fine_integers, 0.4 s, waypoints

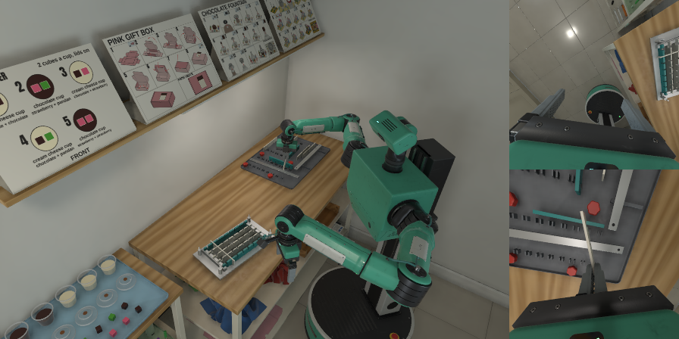R 283 -601 113, 0 0 -100, -89 46 0, 3. L 587 273 320, 0 0 -100, 0 -100 0, 110. Base. Camera 917 1061 1329, -21 -78 -59, -97 25 2
28309,-60112,11279,16357,-26789,-23,304,58720,27311,32000,-31406,-5,41,11000,0,0,0

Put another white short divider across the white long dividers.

37506,-48780,11300,19176,-24824,-112,4,58741,27324,31975,-31420,-6,24,11000,-5,-6,-1
